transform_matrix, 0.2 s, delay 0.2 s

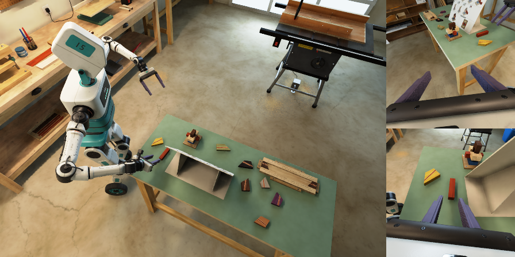R 444 -336 77, 42 59 -69, 81 -59 -1, 46. L 442 227 159, 52 -62 -59, -76 -65 0, 118. Base. Camera 613 -1056 1349, 6 60 -80, 100 -6 3
right matrix: 0.410 0.809 0.421 0.444 0.556 -0.588 0.588 -0.336 0.723 -0.007 -0.691 0.077; gripper: 0.046
left matrix: 0.385 -0.763 0.519 0.442 -0.449 -0.646 -0.617 0.227 0.806 0.005 -0.592 0.159; gripper: 0.118
base: 0.000 0.000 0.000

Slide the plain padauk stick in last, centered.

right matrix: 0.396 0.824 0.405 0.450 0.573 -0.566 0.592 -0.332 0.718 -0.002 -0.696 0.059
